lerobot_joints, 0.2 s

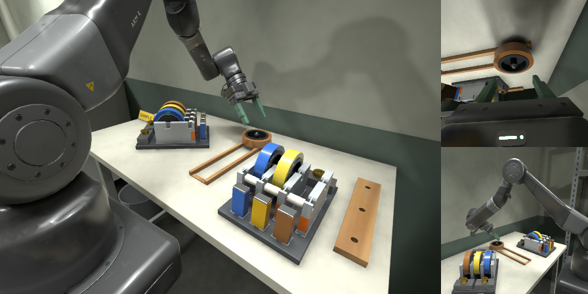R joints -15 60 67 -35 78 -44, 642 -31 95, -17 -62 -77, 96 -27 0, 78. Torso joints 463. Base. Camera 21 -290 331, 75 47 -46, 54 -84 1
{"j1.pos": -14.6, "j2.pos": 60.5, "j3.pos": 67.3, "j4.pos": -34.6, "j5.pos": 77.6, "j6.pos": -44.0, "grip.pos": 71, "t1.pos": 463.1, "forward.pos": 0.0, "left.pos": 0.0, "turn_left.pos": 0.0}

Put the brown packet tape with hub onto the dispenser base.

{"j1.pos": -15.8, "j2.pos": 64.4, "j3.pos": 66.0, "j4.pos": -38.9, "j5.pos": 81.2, "j6.pos": -40.9, "grip.pos": 97, "t1.pos": 463.3, "forward.pos": 0.0, "left.pos": 0.0, "turn_left.pos": 0.0}
